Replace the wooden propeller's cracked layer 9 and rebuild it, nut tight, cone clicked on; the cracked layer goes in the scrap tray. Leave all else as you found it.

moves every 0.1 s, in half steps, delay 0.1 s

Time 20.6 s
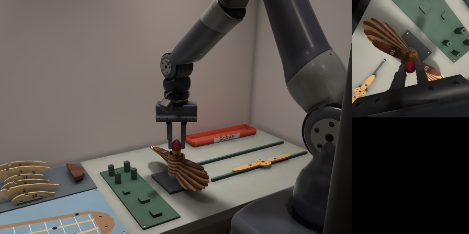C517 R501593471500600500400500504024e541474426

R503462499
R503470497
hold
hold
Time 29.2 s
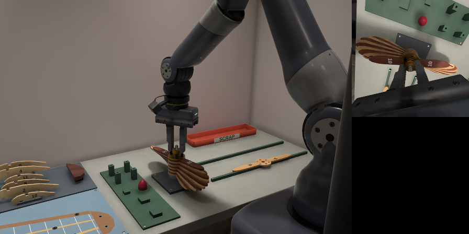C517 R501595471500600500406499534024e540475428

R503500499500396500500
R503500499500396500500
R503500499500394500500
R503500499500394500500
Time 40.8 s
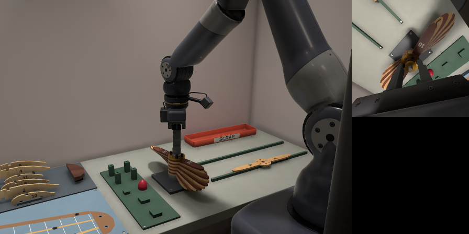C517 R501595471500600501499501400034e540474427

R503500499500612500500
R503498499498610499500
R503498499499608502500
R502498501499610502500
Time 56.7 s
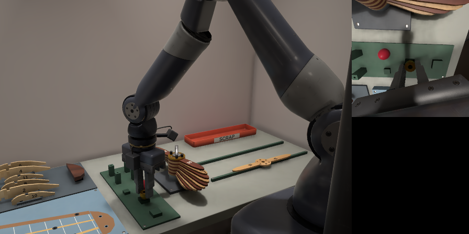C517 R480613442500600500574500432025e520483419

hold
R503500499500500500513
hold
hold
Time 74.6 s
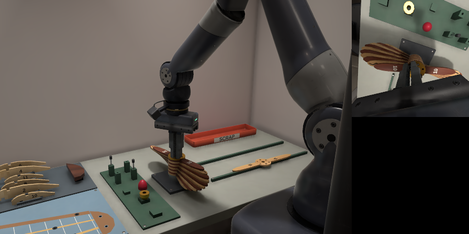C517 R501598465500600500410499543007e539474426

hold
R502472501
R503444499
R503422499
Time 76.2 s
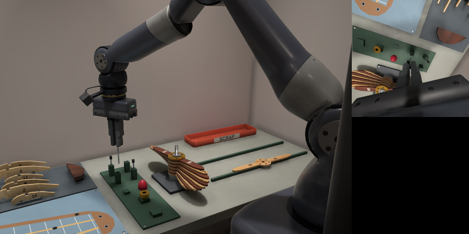C517 R460590465500600500410500543007e521485425

hold
R504498499
hold
hold
hold
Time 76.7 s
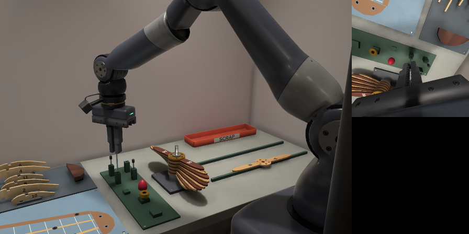C517 R459593465500600500410499543007e519488426

R502500501
R499504502
R499506502
R502506501
R503506499
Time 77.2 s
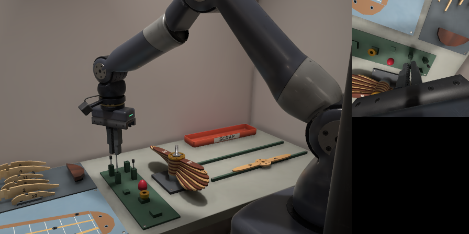C517 R459594465500600500410500543007e518489426

R503506499
R503504499
hold
hold
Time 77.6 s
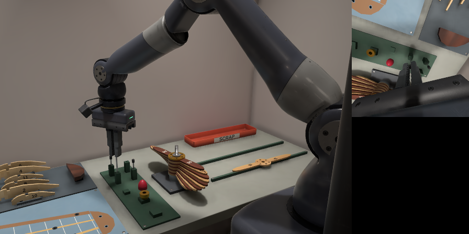C517 R459596465500600500410499543007e517489426

hold
R502516501
R502534501
R502534501
R502524501500500500510
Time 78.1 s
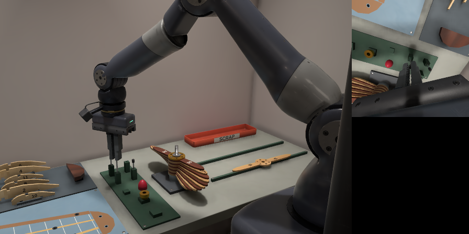C517 R458600465500600500410500543007e516491427

R503512499500500500508
R503504499
hold
hold
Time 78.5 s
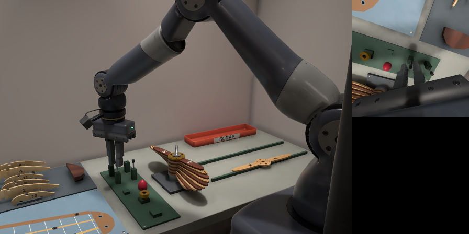C517 R458603465500600500410500543015e515493428

hold
hold
R504484501
R506468502
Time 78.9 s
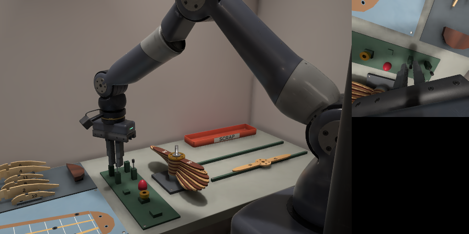C517 R458603465500600500410500543015e515493428

R518444504
R535430507
R563438514
R586458521
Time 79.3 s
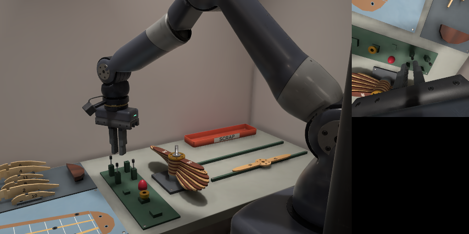C517 R462593466500600500410500543015e520486426

R601476526
R605490525
R605496525
R601500526
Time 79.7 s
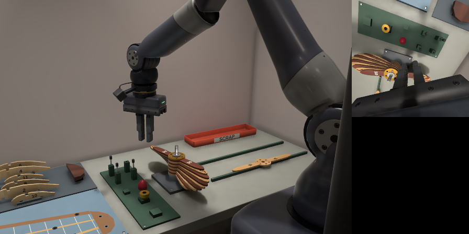C517 R482587471500600500410499543015e533477426

R586512521
R563524514
R534536507
R512540502
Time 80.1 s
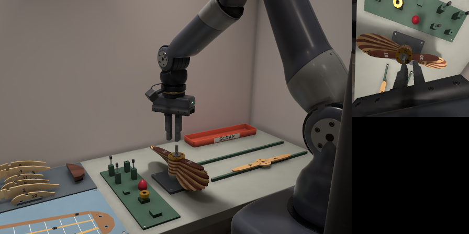C517 R500589475499600500410499543015e542474428

R502536501
R500526500
R501512498
R503504499
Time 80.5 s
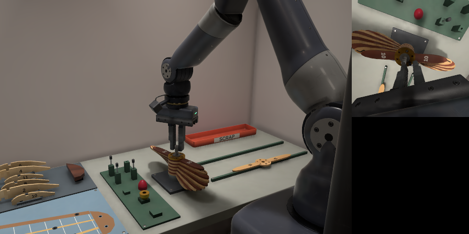C517 R501597476500600500410500543015e539477431

hold
R502498501500500500492
hold
hold
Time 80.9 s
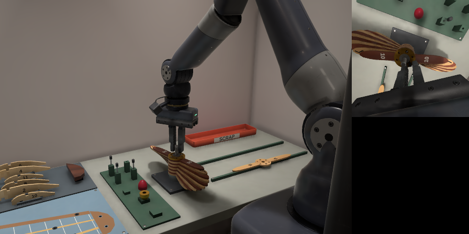C517 R501598476500600500410500543013e539477431

hold
hold
R503498499502500501497
hold
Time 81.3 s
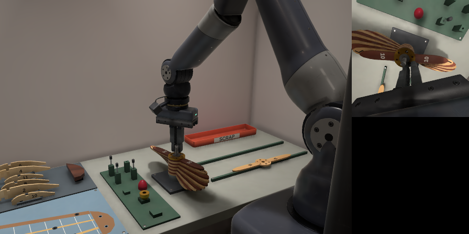C517 R501598476500600500410500543006e539477431

R501500498500500500500
R500500500500500500507
R502494501
R503474499
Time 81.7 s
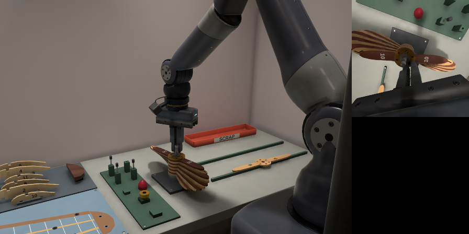C517 R501598476500600501410500543006e539477431

R503448499
R501424498
R496414499500498500500
R473430504498488499500
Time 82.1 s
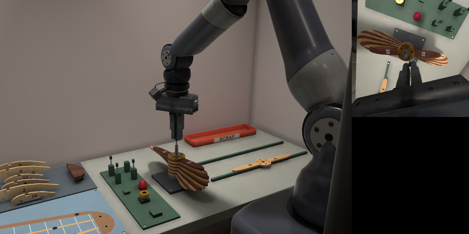C517 R501585476500600501410499543007e543473427

R446454512498478499500
R421480517500472500500
R408496519500472500500
R401506521500472500500
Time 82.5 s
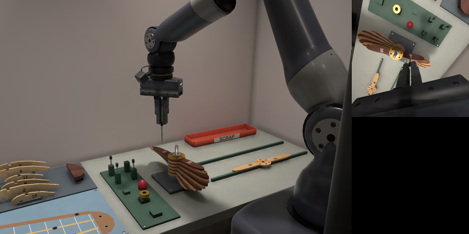C517 R488577479500600501404500527007e540474426

R405514520499474502500
R415534517501474503500
R429554513501472503500
R455564509499472502500
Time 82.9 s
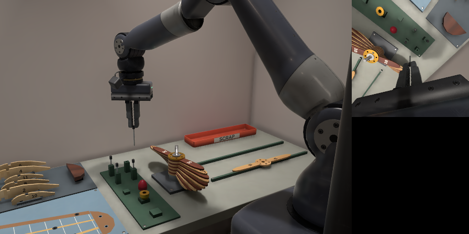C517 R468583483501600500400500508007e527485432

R479562506499474502500
R496536501502484501500
R501512498502494501500
hold
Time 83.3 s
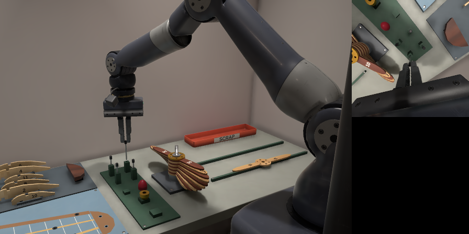C517 R463593484500600501400500492007e520493436

hold
hold
R504500501
R503504503
R502506501
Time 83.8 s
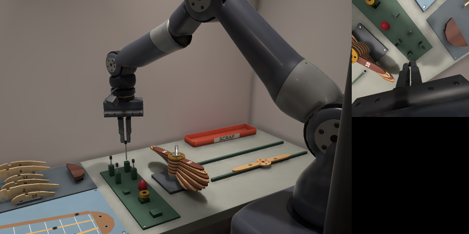C517 R463593484500600501400500492007e520493436

R502506501
R503506499
R503508499
hold
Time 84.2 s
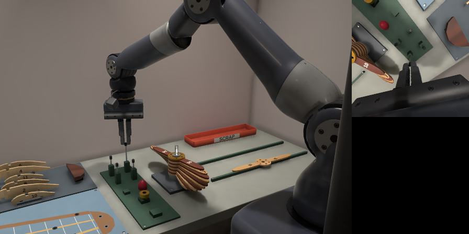C517 R463595484500600501400500492007e519494436

hold
hold
R503516499
R502532501
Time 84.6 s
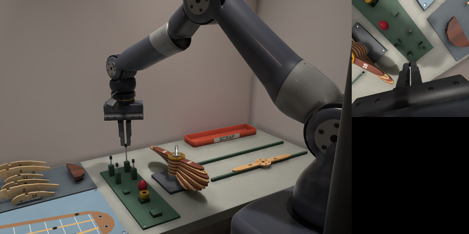C517 R463596484500600501400500492007e519495436

R502534501
R502524501500500500510
R503512499500500500508
R503502499
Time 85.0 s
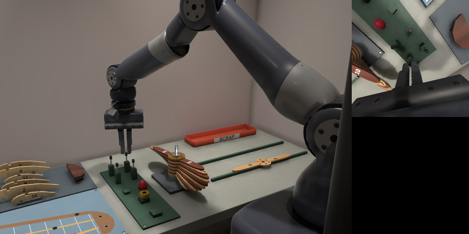C517 R463603484500600500400500492013e517498438

hold
hold
hold
hold
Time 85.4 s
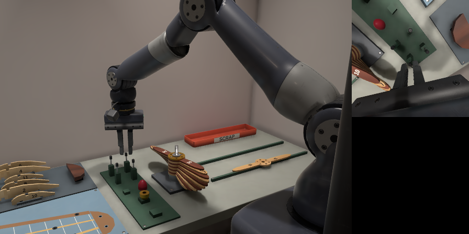C517 R463603484500600501400500492015e517498438

R503484499
R504468499500498500540
R516444495500486500540
R531432489500474500540
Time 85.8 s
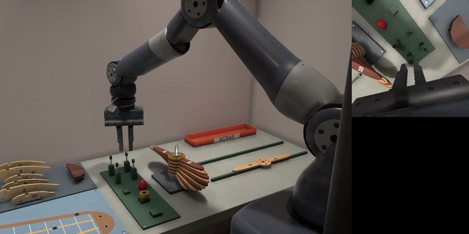C517 R463600484500600501400500492017e518496437

R557438479500468500536
R581456471500468500500
R595474467500468500500
R599490467500468500500
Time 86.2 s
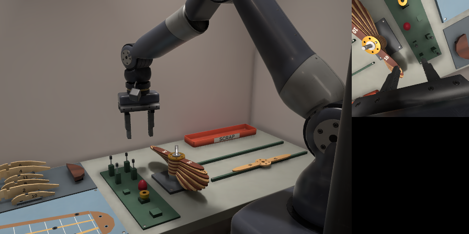C517 R477587479500600501405500468058e528484432

R601500465500468500500
R595508466500468500500
R574524473498468499500
R547540484499470497500
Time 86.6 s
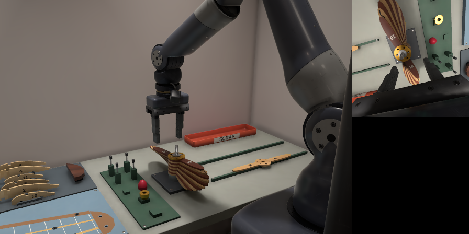C517 R497588472499600501416500446062e540474426

R523542493501482498500
R509536499
R502526501
R500522500500500500500
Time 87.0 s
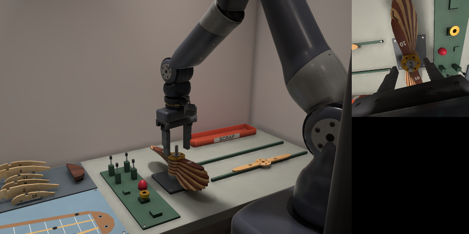C517 R501597471500600501423500437062e540475428

R501518498
R501514498
R502506501
hold
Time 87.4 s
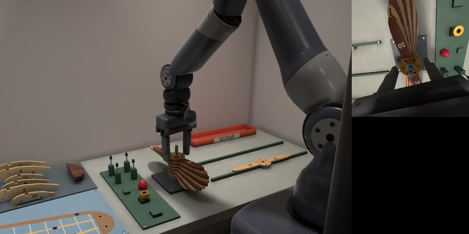C517 R501600470500600501423500436062e538477430

hold
R503498499500500500482
hold
hold
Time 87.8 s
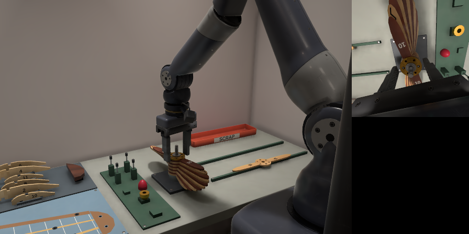C517 R501600471500600501423500436056e538477430

hold
hold
hold
R502500501500500500494
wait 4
R502486501
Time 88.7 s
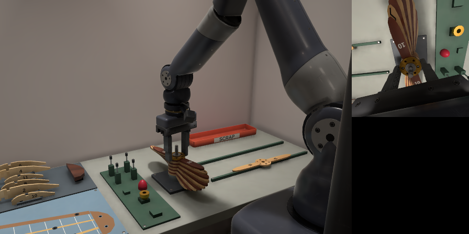C517 R501600470500600500423500436049e538477430

R502474501
R503466499
R503462499
R500460500
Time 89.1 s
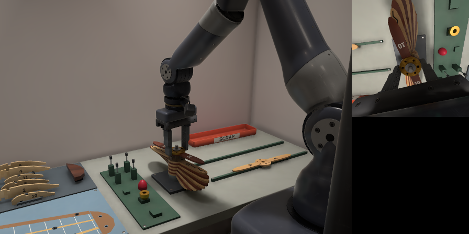C517 R501595470500600501423500436049e540475428

R502460501
R508464502
R517470507
R531480516
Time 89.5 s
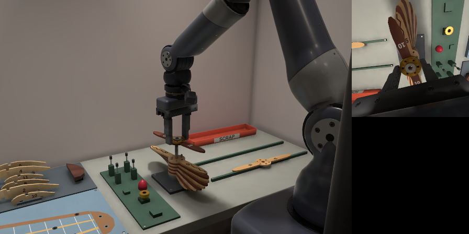C517 R502587471500600501423500436049e543472424

R543488522
R550494527
R555498530
R555504530
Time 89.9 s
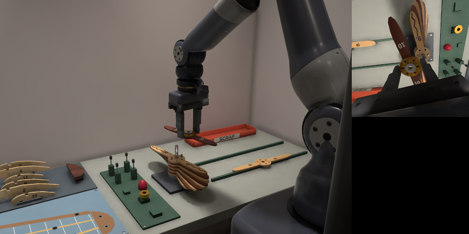C517 R511585476500600500423500436049e548470425

R553510530
R550522527
R545532525
R536544520
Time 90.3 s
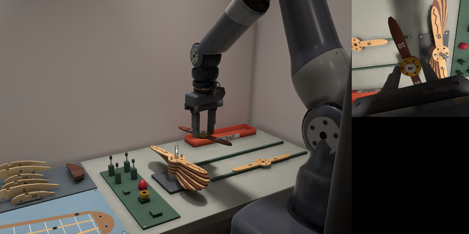C517 R522589482500600500423500436049e552471429

R529552516
R520558511
R515558507
R510556503
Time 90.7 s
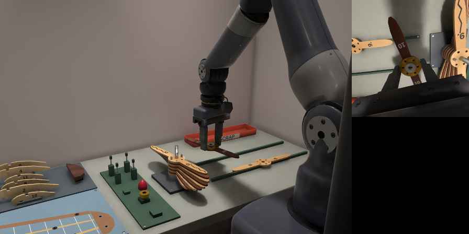C517 R527601486500600500423500436049e551475436

R508552502
R504544501
R502534501
R501526498
